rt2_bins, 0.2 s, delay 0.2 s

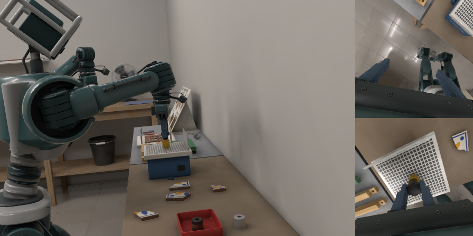R 477 83 157, 0 0 -100, -52 -85 0, 28. L 252 308 285, 0 0 -100, 0 -100 0, 110. Base. Camera -93 -1206 422, 43 89 -14, 89 -45 -8

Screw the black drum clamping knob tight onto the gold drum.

0 129 128 128 128 127 38 255 128 128 128 128 128 128 0 128 128 128
